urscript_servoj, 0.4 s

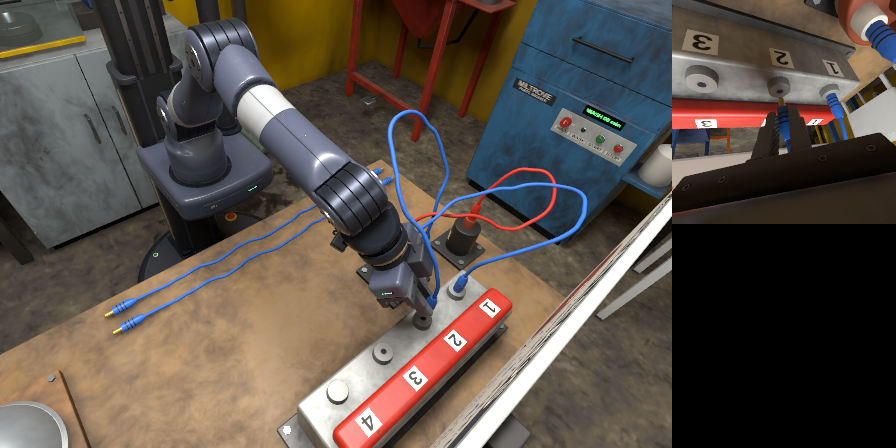R joints 4 52 39 25 62 -44, 772 32 155, 48 34 -81, -56 83 2, 14. Torso joints 391. Base. Camera 886 -295 661, -47 48 -74, 66 75 7
servoj([0.0743, 0.9092, 0.6830, 0.4434, 1.0756, -0.7763])
rq_move(222)
set_torso([0.391])
set_base([0.000, 0.000, 0.0000])

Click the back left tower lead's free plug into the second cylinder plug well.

servoj([0.0725, 0.9139, 0.6799, 0.4463, 1.0696, -0.7766])
rq_move(254)
